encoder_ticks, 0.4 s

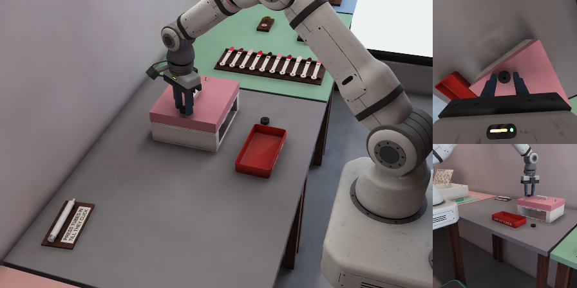R joints 20 44 87 0 49 100, 633 -205 127, 0 0 -100, 87 -50 -1, 36. Torso joints 535. Base. Camera 119 924 992, 27 -73 -63, -94 -33 -2
2273,2551,3038,2048,2606,3187,36,535,0,0,2048

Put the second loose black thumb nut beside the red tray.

2273,2552,3037,2049,2606,3228,0,535,0,0,2048
